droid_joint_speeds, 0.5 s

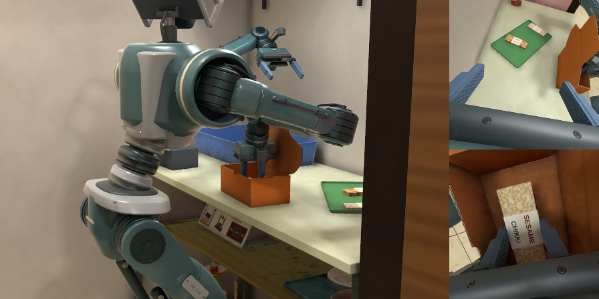R joints 72 15 -92 116 67 -79 17, 304 51 789, 2 22 -98, 100 -9 0, 44. L joints 87 40 -51 40 116 -107 -76, 577 296 1068, 0 -82 -58, -100 0 0, 110. Torso joints 313. Base. Camera -660 -1556 1231, 47 86 -18, 88 -48 0

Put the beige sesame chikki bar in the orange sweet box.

[-0.06, -0.01, -0.06, -0.06, -0.08, 0.06, -0.02, 0.50, 0.00, 0.00, 0.00, 0.00, 0.00, 0.00, 0.00, 0.00, 0.000, 0.000, 0.000, 0.000]
